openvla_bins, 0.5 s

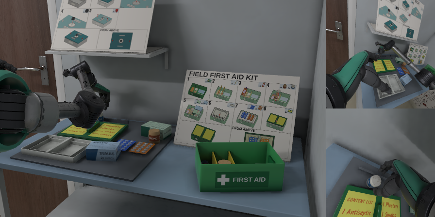R -287 2 1469, 1 95 30, 50 -26 82, 56, tips 15 12 124, 24 82 125, 6 82 126, -10 40 66, -21 39 59. L -566 -122 1159, 81 59 -7, -32 35 -88, 96, tips 15 12 123, 21 -106 124, 4 -106 125, -13 -107 122, -28 -104 102. Base. Camera 507, -1 -96 -29

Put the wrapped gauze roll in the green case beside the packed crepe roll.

129 139 131 128 128 128 148 128 128 128 128 128 128 128 128 128 128 128 128 128 128 128 128 128 128 128 128 128 255 128 128 128 128 128 128 128 128 128 128 128 128 128 128 128 128 128 128
